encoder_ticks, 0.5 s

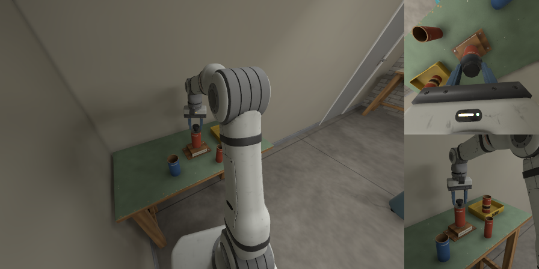R joints -4 21 92 0 67 -164, 592 33 184, 0 0 -100, 22 98 0, 47. Torso joints 432. Base. Camera 7 131 624, 75 -17 -64, -22 -97 0
2007,2281,3095,2048,2812,184,47,432,0,0,2048

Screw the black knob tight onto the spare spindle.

2006,2282,3094,2047,2814,608,0,432,0,0,2048
